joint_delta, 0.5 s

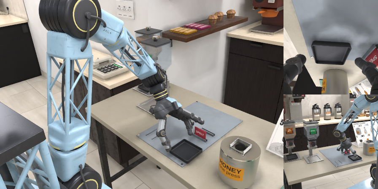R joints 3 7 7 129 -38 57 37, 494 -113 56, -7 -51 -86, 99 -14 0, 113, tips 0 -69 176, 30 125 157, 0 67 178, -30 125 157. Torso joints 254. Base. Camera -205 -549 697, 66 59 -47, 64 -77 -6

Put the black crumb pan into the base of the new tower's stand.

R500499500501498498500505t500497500i500500500m500502500r500494505 B500500500
